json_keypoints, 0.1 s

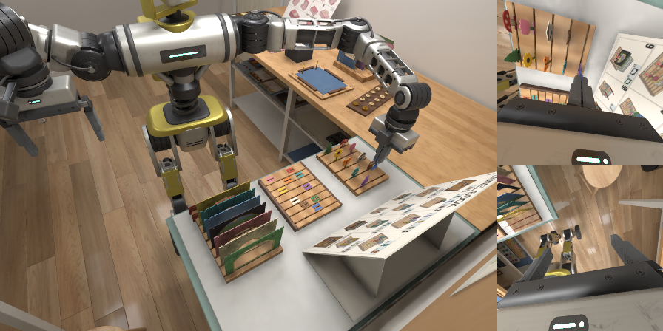R 298 -286 340, 0 0 -100, 0 -100 0, 110. L 440 467 147, 1 0 -100, 99 13 1, 1. Base. Camera 795 -110 700, -62 27 -73, 38 92 2
{"right": {"points": [297.9, -285.8, 459.9, 298.0, -220.7, 339.9, 297.9, -350.7, 339.8]}, "left": {"points": [438.9, 466.8, 266.6, 450.2, 468.2, 146.6, 429.5, 465.6, 146.5]}, "base": [0.0, 0.0, 0.000]}

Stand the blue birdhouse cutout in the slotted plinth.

{"right": {"points": [298.0, -285.8, 459.7, 298.2, -220.7, 339.8, 298.1, -350.7, 339.6]}, "left": {"points": [446.1, 415.3, 261.6, 455.7, 416.2, 141.5, 435.5, 413.6, 141.6]}, "base": [-0.2, 0.0, 0.000]}
